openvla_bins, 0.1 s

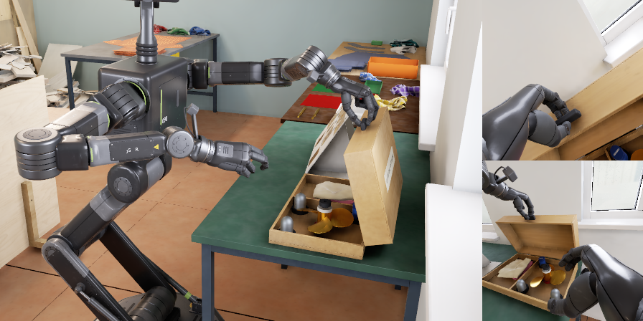R 19 12 1403, 38 42 82, 92 -12 -36, 60, tips 15 9 124, 24 84 125, 6 84 125, -10 40 66, -21 39 59. L 342 -110 1529, 27 93 25, -91 16 39, 9, tips 16 -38 122, 23 -62 124, 6 -62 124, -10 -43 56, -22 -42 51. Base. Camera 1556, 2 -93 -36

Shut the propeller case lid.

128 128 128 128 128 128 159 128 128 128 128 128 128 128 128 128 128 128 128 128 128 128 126 128 129 127 129 126 0 128 127 128 128 129 129 128 128 128 128 128 128 128 128 128 128 128 128
